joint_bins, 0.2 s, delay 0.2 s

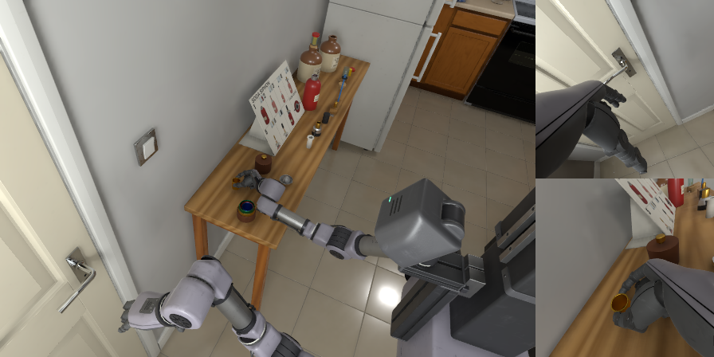R joints 32 21 60 -16 -43 113, 703 -545 820, 82 11 -56, 6 -99 -11, 17, tips 15 23 124, 22 67 125, 5 44 70, -11 40 62, -27 38 56. L joints 58 -19 89 -19 -110 0, 628 148 1062, 0 0 -100, -100 0 0, 96, tips 15 12 123, 26 -105 124, 5 -106 125, -16 -106 122, -40 -102 103. Torso joints 416. Base. Camera 352 398 1892, 16 -68 -72, -94 -32 9

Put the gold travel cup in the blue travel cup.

128 128 131 129 125 126 7 128 128 128 128 128 128 128 128 127 128 129 126 128 128 127 128 128 128 128 128 128 255 128 128 128 128 128 128 128 128 128 128 128 128 128 128 128 128 128 128 128
